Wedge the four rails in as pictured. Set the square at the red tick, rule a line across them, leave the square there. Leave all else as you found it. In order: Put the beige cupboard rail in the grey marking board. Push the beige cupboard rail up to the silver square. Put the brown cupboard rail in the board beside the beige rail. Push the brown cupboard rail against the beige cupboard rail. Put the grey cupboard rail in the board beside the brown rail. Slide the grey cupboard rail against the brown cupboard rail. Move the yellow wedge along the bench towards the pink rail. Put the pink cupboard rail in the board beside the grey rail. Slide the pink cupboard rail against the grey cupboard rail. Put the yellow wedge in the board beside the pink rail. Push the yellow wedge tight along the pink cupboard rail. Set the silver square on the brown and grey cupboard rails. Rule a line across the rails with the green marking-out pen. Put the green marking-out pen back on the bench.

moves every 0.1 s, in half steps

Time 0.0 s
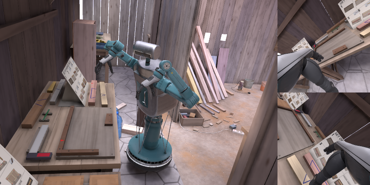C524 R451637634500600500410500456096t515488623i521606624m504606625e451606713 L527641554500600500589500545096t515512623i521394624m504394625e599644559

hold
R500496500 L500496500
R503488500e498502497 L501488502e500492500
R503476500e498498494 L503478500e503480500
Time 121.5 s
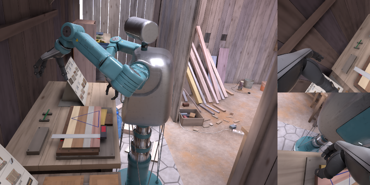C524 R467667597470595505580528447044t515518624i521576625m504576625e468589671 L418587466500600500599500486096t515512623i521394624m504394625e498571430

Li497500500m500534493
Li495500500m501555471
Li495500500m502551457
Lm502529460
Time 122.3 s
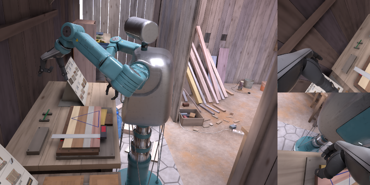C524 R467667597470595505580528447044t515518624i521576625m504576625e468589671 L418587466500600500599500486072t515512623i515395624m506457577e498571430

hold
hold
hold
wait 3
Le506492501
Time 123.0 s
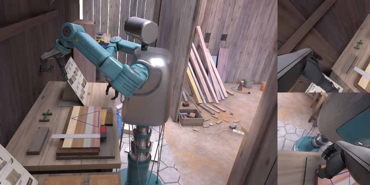C524 R467667597470595505580528447044t515518624i521576625m504576625e468589671 L418587466500600500599500486072t515512623i515395624m506457574e498571430

Le513480505
Rt500499500i500501500m500501500 Lt500499500i500505501e518476506
R500500493500498500500t500493500i500507500m500507500 L500506504502504501500t500494502i500512502
R498502480499494502500 L501512510504508500500t500489501i500517498
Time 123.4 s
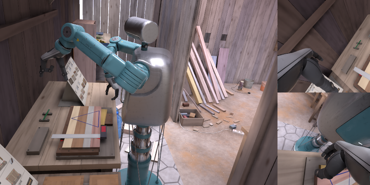C524 R467667596470595504581528448050t515515624i521580625m504579626e467589670 L418587467500600501599500484065t515509624i515403625m506457574e501568431

R496504459496484502500 L501528519507518500500t500486501i500514495
R492506438494476503500 L499544530512530500500t500488498i500512488
R490508413492468502500m500501500 L498560543517540498500t500491494i501511485e451606488
R486508393489462503500 L499574555521550496500t500490487i501510488e437632496
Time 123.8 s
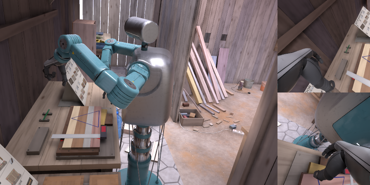C524 R465668580468595493589527464057t515511624i521583625m504583625e459592659 L418598475502599511592502461040t516494621i516421612m506457574e495582429

R485510381486458504500 L496584560522552494500t500489484i501510493e444616509
R487512377486456504500 L492584567520548493500t501489487i501509498e443602523
R491510379482458503500 L485582570512534491500t501488493i500505500e441584531
R493508380478462501500 L472580574505520491500t501490497i500505500
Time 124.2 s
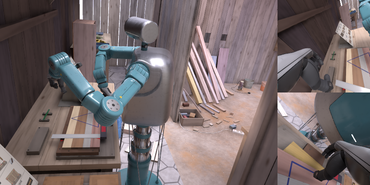C524 R463670553472592473596526490058t515511624i521583625m504583625e451599636 L416615489513597520576504435021t517480607i517430608m506457574e482605433

R500500384476474502500 L461578577498502492500t501491499i500502500
R508490389473488503500 L450576579491484492500t500498499i501506498m500500499
R515488402475502504500e508554454 L441574582485474494500t500503500i501502500m501500500
R517494422478512501500e516570472 L439574582483470493500t500499500i500502500m500500501
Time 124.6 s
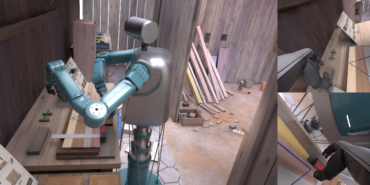C524 R466669530473586456596526492058t515511624i521583625m504583625e451608620 L405632506517597514583494444016t517476606i518434607m506457574e468616444

R515504446483516502500e518566485 L437574581484468491500
R510512467487514502500e517556494 L438574580484466491500
R507518483e516544500 L436576579485466494500t500497499i500504499m500500499
R502518497497504501500e513532501 L435576578488466497500t500501500i500500501m500499500
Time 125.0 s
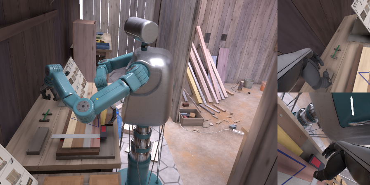C524 R468671523469582452595526483058t515511624i521583625m504583625e455620618 L391648524522597508592482466011t517473606i518436607m506457574e453623461

R500512500e508520502 L434576575488466505500t500499500i500499500
L434578571490464510500
L434578566490462517500
L435578564492462523500
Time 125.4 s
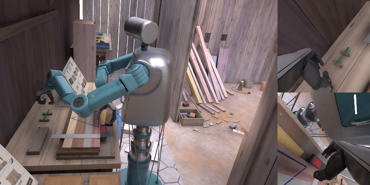C524 R467672523469582452595526482058t515511624i521583625m504583625e456623618 L377664539513599504599488492012t517472606i518434608m506456574e446628481

L443580555493468521500
L454580543492474518500
L468570528495480513500
L482558515497488510500
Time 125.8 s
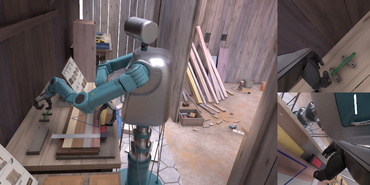C524 R467672523469582452595526482058t515511624i521583625m504583625e456623618 L368679548502600500600498508012t517472606i518434608m506456574e445633497

L492544502
L497530498501496503500
L498516496
hold
